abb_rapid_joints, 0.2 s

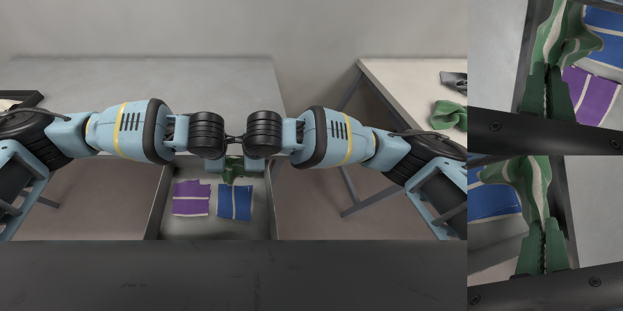R joints 96 25 -82 115 53 -92 -5, 472 -45 876, 35 7 -94, 94 0 35, 4. L joints 105 24 -91 114 57 -85 1, 473 39 876, 36 -7 -93, -93 0 -36, 5. Torso joints 412. Base. Head 0 55. Camera 183 0 1307, 57 0 -82, 0 -100 0
T_ROB_R: MoveAbsJ [95.9,24.6,-81.5,114.8,53.0,-92.4,-4.8], vmax, fine, tool0;
T_ROB_R: g_MoveTo 4.2;
T_ROB_L: MoveAbsJ [104.9,24.0,-91.4,114.5,56.9,-85.4,0.8], vmax, fine, tool0;
T_ROB_L: g_MoveTo 4.6;
Set_torso [411.7];
Set_base [0.0,0.0,0.0];
Set_head [-0.1,55.0];

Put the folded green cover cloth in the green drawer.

T_ROB_R: MoveAbsJ [93.1,25.2,-86.7,117.0,41.0,-89.6,-1.3], vmax, fine, tool0;
T_ROB_R: g_MoveTo 5.6;
T_ROB_L: MoveAbsJ [101.8,23.9,-95.7,116.3,45.2,-84.1,5.1], vmax, fine, tool0;
T_ROB_L: g_MoveTo 6.3;
Set_base [0.1,0.0,0.0];
Set_head [0.0,55.0];
